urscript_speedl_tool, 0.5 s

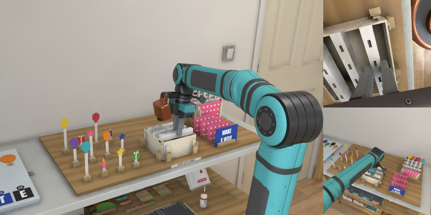R 81 547 1212, -10 99 -7, 54 0 -84, 15. Base. Camera 654, 1 35 94, 100 -4 0

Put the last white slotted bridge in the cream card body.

speedl(in_tool([0.003, -0.001, 0.017, 0.00, 0.00, 0.00]), a=5)
rq_move(195)
set_base([0.000, 0.000, 0.000])
